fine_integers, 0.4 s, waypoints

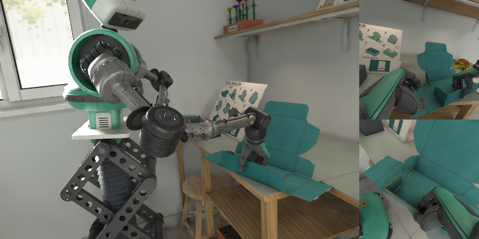R 447 -172 24, -47 7 -88, 74 58 -34, 0, tips 16 38 122, 19 52 124, 4 52 125, -13 50 121, -28 51 109. L 348 22 107, 43 -63 -65, -90 -39 -21, 26, tips 15 -26 124, 21 -67 125, 4 -68 126, -12 -68 122, -27 -70 109. Base. Camera 180 -1002 422, 7 97 -23, 99 -9 -9
44737,-17168,2396,-12393,-23646,2215,0,1634,3832,12219,1909,5156,12359,405,5216,12469,-1252,4979,12066,-2754,5098,10914,34811,2245,10721,21149,-15334,11386,2640,1497,-2621,12433,2087,-6740,12529,429,-6782,12561,-1247,-6810,12169,-2721,-6963,10926,0,0,0

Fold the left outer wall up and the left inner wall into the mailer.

44563,-17347,1776,-12342,-23542,2413,0,1676,6982,10555,1980,3428,11482,460,4426,12084,-1180,4606,11893,-2746,5093,10914,32888,5450,4580,21103,-15331,11500,2644,1503,-2578,12462,2084,-6687,12539,429,-6775,12564,-1247,-6804,12172,-2721,-6945,10925,-8,-3,-3
